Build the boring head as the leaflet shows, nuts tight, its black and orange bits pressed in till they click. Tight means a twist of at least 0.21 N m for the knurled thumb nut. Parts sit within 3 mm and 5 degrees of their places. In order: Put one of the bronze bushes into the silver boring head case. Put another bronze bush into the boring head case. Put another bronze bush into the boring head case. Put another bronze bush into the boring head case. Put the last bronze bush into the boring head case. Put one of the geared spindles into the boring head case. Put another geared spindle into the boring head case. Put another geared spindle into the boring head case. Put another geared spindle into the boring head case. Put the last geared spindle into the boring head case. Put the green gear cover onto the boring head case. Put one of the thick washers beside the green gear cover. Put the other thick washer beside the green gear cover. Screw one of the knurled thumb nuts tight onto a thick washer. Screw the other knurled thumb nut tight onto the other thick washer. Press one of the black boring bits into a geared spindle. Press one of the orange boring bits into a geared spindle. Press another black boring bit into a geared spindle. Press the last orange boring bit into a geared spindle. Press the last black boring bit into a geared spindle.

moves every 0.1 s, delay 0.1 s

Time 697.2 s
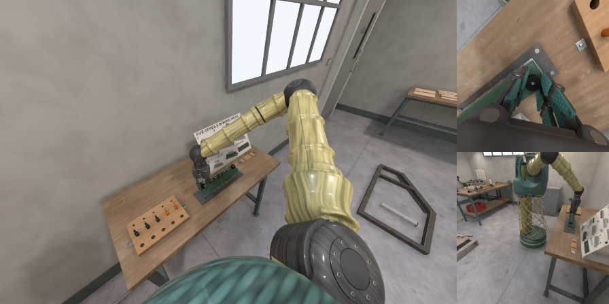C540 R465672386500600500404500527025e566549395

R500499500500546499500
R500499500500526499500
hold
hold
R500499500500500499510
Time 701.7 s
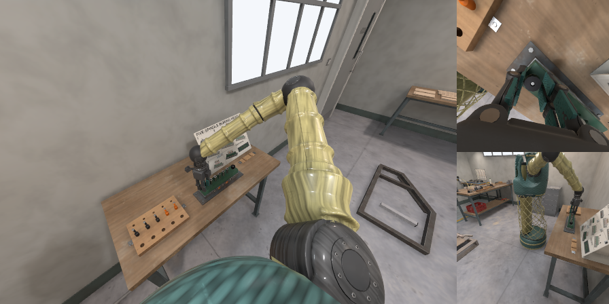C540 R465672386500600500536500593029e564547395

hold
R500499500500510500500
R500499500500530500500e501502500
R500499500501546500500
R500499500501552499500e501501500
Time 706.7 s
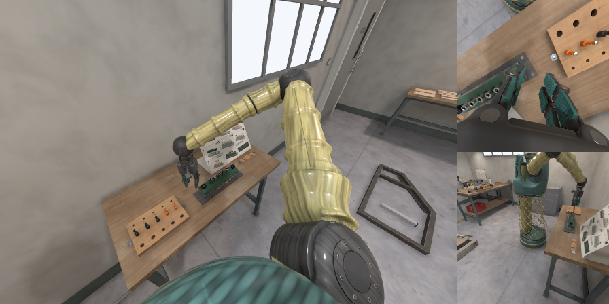C540 R452653375501600500400501498037e557541395

R476500481499460501500e472499502
R476500481500460500497e471500502
R476499481500460500500e470499501
R476500481500460501500e473501501
R476499481500460501500e472502500
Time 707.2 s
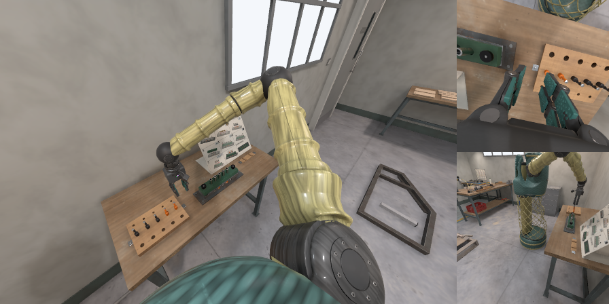C540 R439653365501600500428501430037e541540395

R477500481500460500496e472501500
R477500481499460500500e472502499
R476500481499460501500e473502498
R477500481500460501500e474503498
R478502482500460501500e474504498
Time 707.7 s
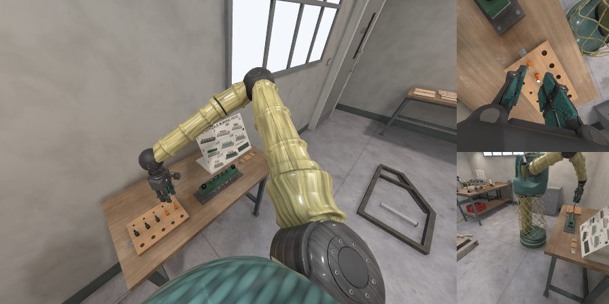C540 R427654355500600500495500400033e526540395

R480505484500460500497e475506498
R482507486500461500500e477507498
R485513487500467500500e479510499
R486522488499479501500e478514499
R488530490500489501500e478518499
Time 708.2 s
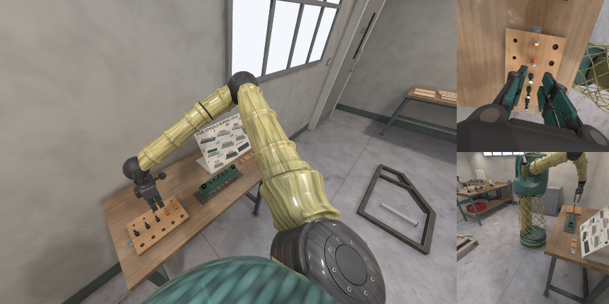C540 R417657347501600500561500421030e512544394

R493535495e483520500
R498535498e488520501
R500532499e490520501
R500528499
R500524500
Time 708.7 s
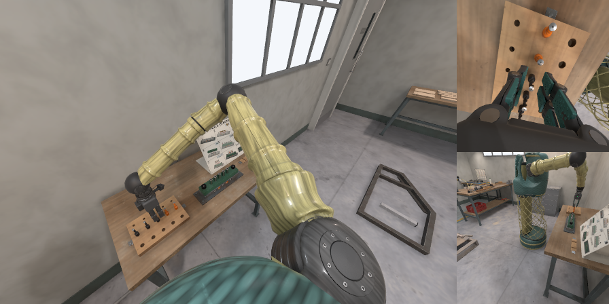C540 R413675344500600500569500427030e503555394

R500519500
R500511500
R500505500
hold
R500501499
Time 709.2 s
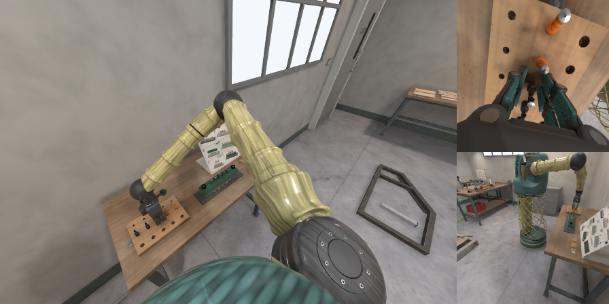C540 R413684344500600500569500427030e500559393

hold
hold
hold
R500499500500500500470
hold
hold
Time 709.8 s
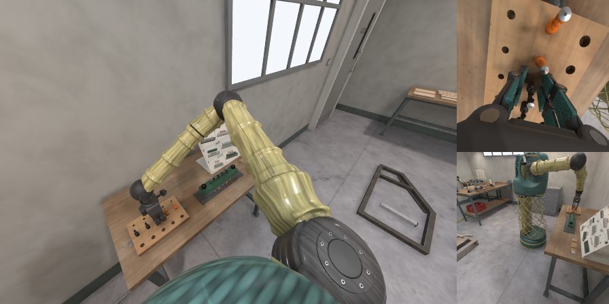C540 R413684344500600500569500427028e500559393

hold
R500496499e503501501
R500486499e506495501
R501473500e510486501
R502459502e514476500
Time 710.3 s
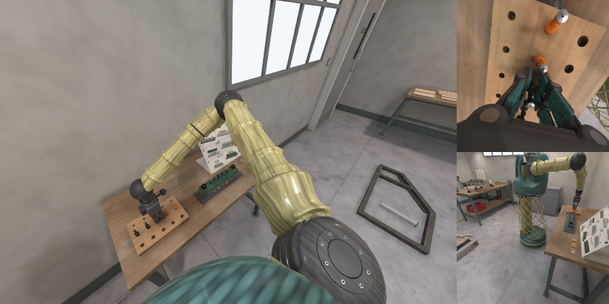C540 R413681344500600500569500427015e502558394

R508453506e523472501
R518456515e535474503
R528465523e546480505
R536478530499500499500e552489506
R540488534e554496505
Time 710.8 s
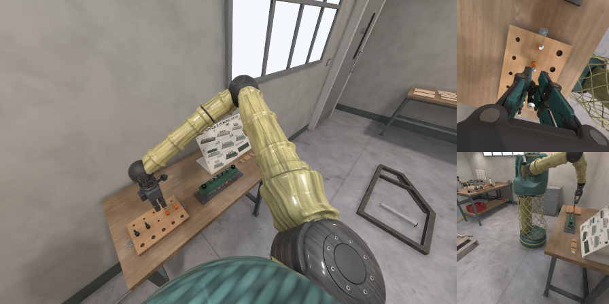C540 R421660350499600501569501427015e517546395

R541493535e557499504
R542494534e555500501
R542494535e556501499
R542493535e556504497
R543494535e555504494
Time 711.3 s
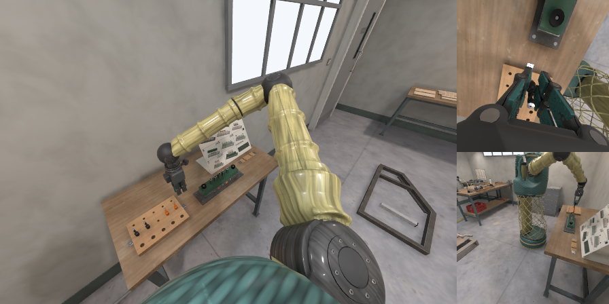C540 R442655369500600500569500427016e548545397

R542494535e554505492
R541494534e551507490
R539495533e548510490
R538499532
R532506527
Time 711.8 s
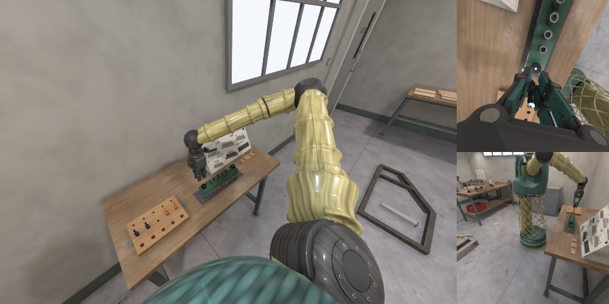C540 R465652388500600500569500427016e577549392

R521513518
R510515509
R503510503
R501505500
hold
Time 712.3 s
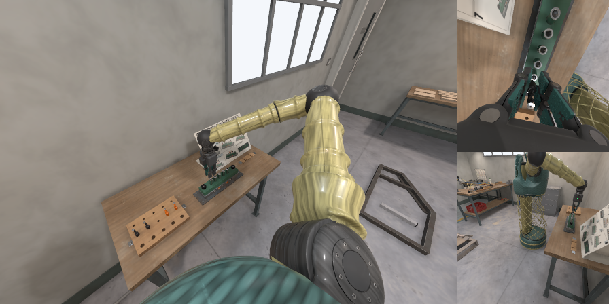C540 R475658396501600500569499427016e586553390

hold
R498500499
hold
hold
hold
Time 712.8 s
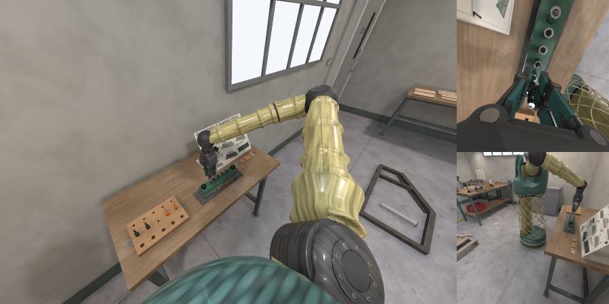C540 R475658396501600500569500427016e585553390

R502501499
R504503499
R504504498
R502504499
R500504499
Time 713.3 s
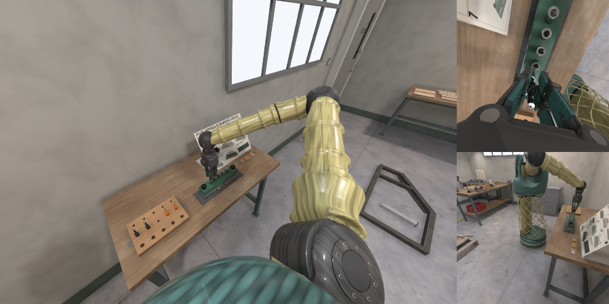C540 R476660396501600500569500427016e586554390

R499505499
R499506499
R500507499
R500508499500500501500e502506500
R500510499e499508501
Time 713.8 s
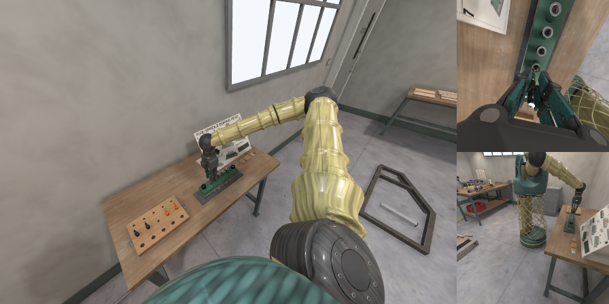C540 R476663396500600500569500427016e585555391

R500510499
R500512499
hold
hold
hold
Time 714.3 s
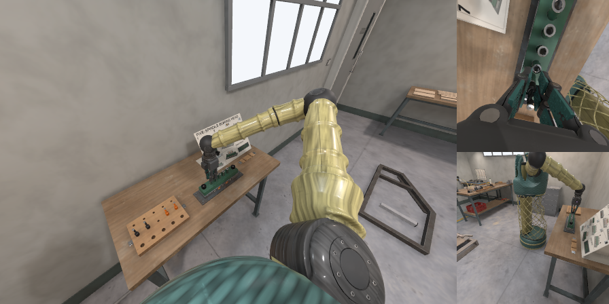C540 R476665396499600500569501427016e585556391

R501509500
R501510500
R501511499
hold
hold
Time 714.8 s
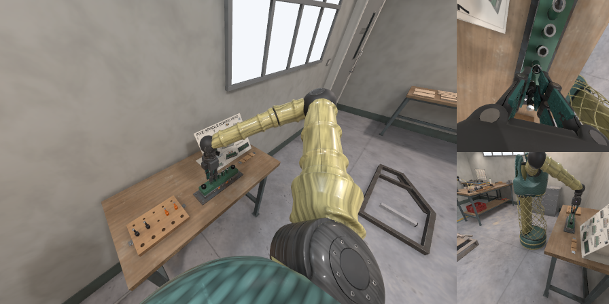C540 R476666397499600500569501427016e585557391

hold
R500505500
R500502500
R501498500
R501495499
R500495499
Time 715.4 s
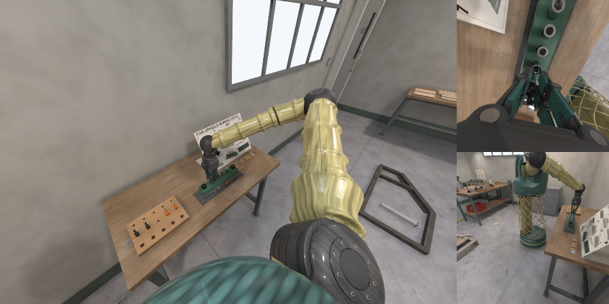C540 R476665396500600500569500427016e586556391

R500497499
R500497499
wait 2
R500499499
R500501499500500499512
hold
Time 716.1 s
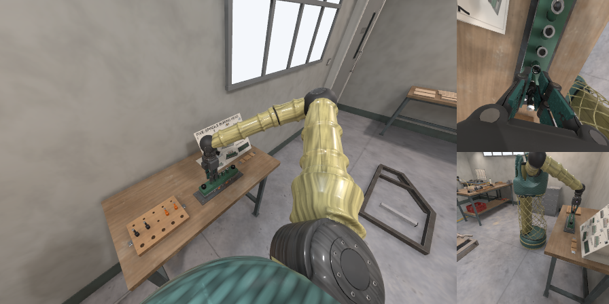C540 R476665396500600500569500427016e586556391

R499501499
hold
R499498500
R500490500
R500482499e509497496
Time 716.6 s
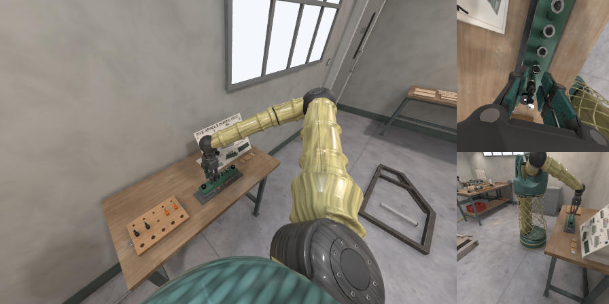C540 R476665396500600500569500427028e585556391

R500473499e510496495
R499468499500500500500e510493495
R498463499e508490495
R496462497e504490496
R488467490
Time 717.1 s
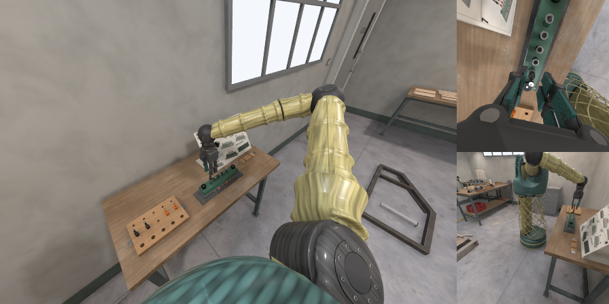C540 R476648396500600500569500427028e590552388

R478476483
R469492477
R463507472e457489512
R461517469e450493513
R461520470e448495512
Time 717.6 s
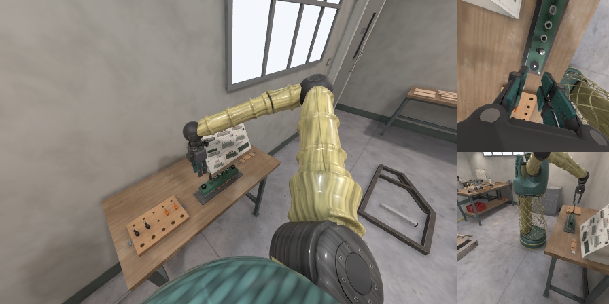C540 R462643385501600500569500427028e578545391

R462519471e450498511
R461520470e448500509
R461521469e446502507
R462523471500500501503e447506505
R467528475e452510504
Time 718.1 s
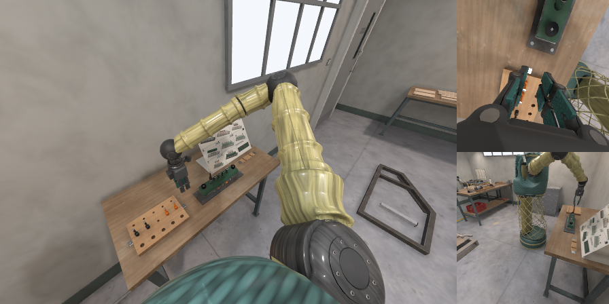C540 R441654368501600500569500427028e548543396

R474534480e458515503
R485536488e471519503
R494535494e483521503
R499533499
R500530500
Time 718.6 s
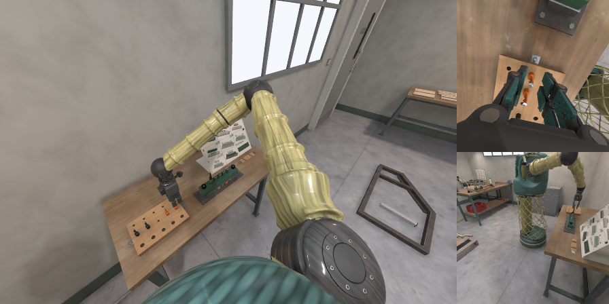C540 R432672361500600500569500427031e529551398

R500526500500500500500
R500521500e493513501
R500514500e497511501
R500507500
hold
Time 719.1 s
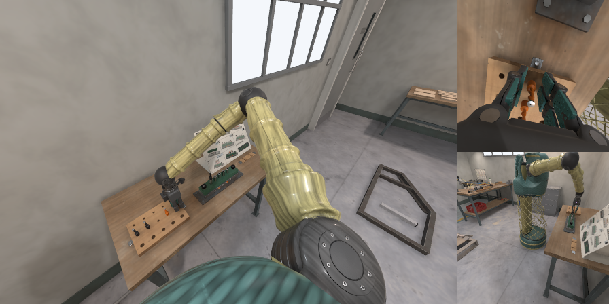C540 R432683361500600500569500427031e524558398

R501501499
R500500499
hold
hold
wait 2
R500501500500500500469
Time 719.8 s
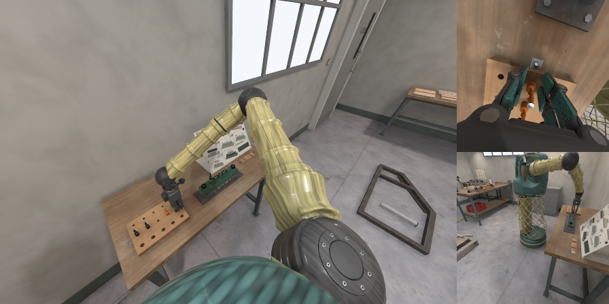C540 R432683361500600500569500427031e524558399

hold
hold
hold
R499498499
R499490499
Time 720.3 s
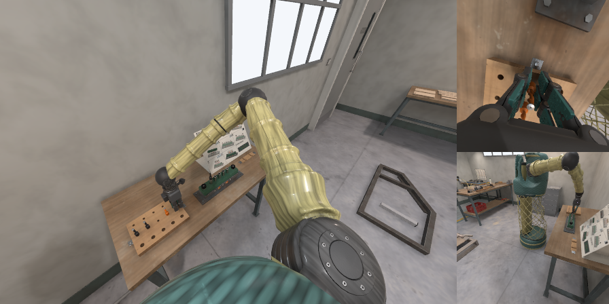C540 R432684361500600500569500427015e524558399

R501481501
R509470507e520485499
R517464514e536483500
R526465521e545484499
R532470525e548485497
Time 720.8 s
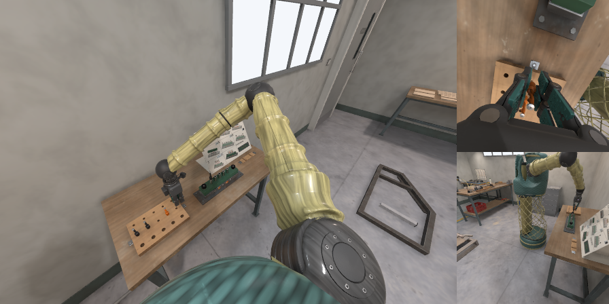C540 R435672364500600500569500427015e533552398

R534472528e550488495
R534473527e552493494
R535473528e551495492
R535474529e550496490
R535474529e549497488
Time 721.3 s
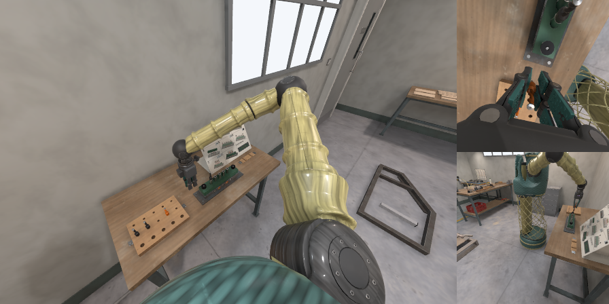C540 R453657379500600500569500427015e561547396

R536474528e548501487
R536474528e547504486
R534477528
R530487526
R525500522
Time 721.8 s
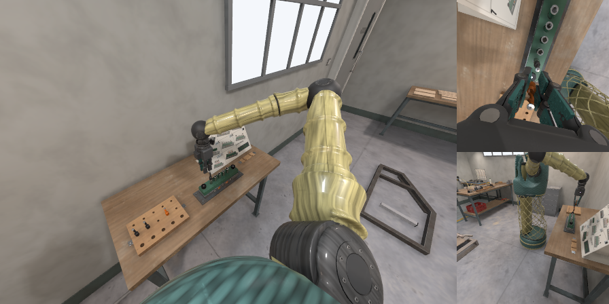C540 R472643394499600500569500427015e587548389

R518519515
R511532509e505513501
R505533504
R501525501
R500514499
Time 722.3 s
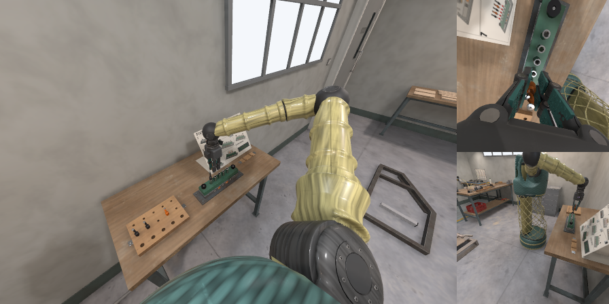C540 R481653402501600500569499427015e593554387

R500506498
R499503498
hold
hold
hold
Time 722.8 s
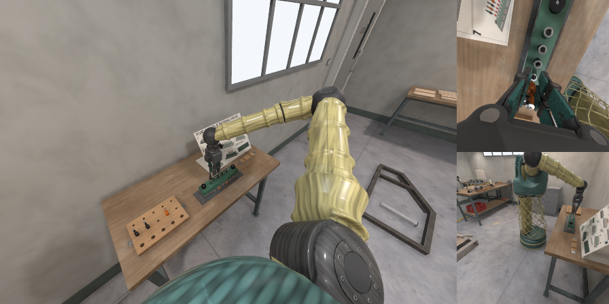C540 R481658402500600500569500427015e591554388

hold
R503502500
R505504500
R504505499
R502505499
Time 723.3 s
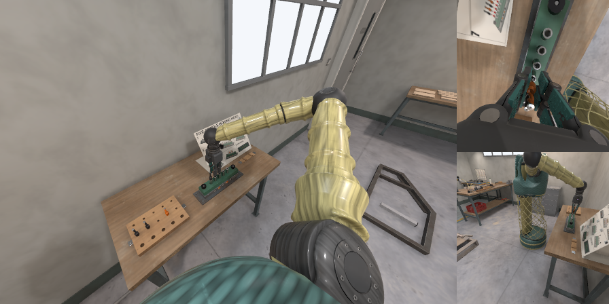C540 R482658402500600500569500427015e592555388

R500505499
R499505500
R500506500
R500507499
R500508499
